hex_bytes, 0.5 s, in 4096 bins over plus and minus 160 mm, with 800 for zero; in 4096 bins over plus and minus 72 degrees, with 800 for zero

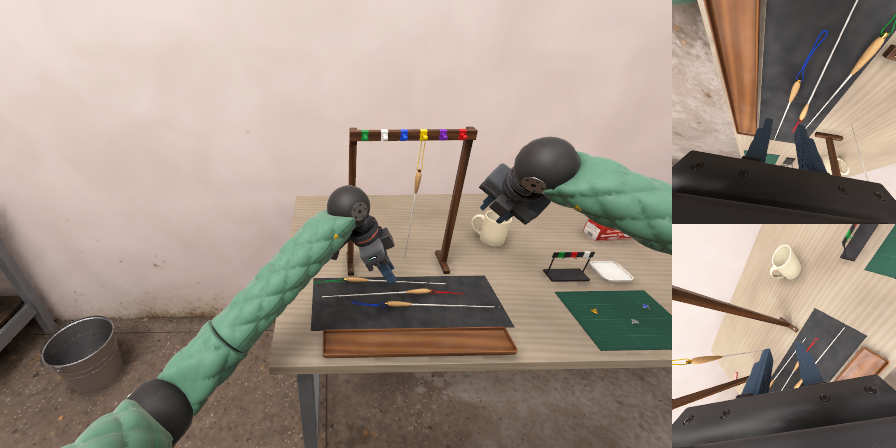R 340 375 634, 5 77 63, 69 43 -58, 32. L 124 529 615, 48 88 5, -2 -4 100, 32. Camera 666, 0 54 84, 100 0 0

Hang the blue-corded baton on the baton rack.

93EA407AA7797369E8B4889F8C8BC083D7ED807B64
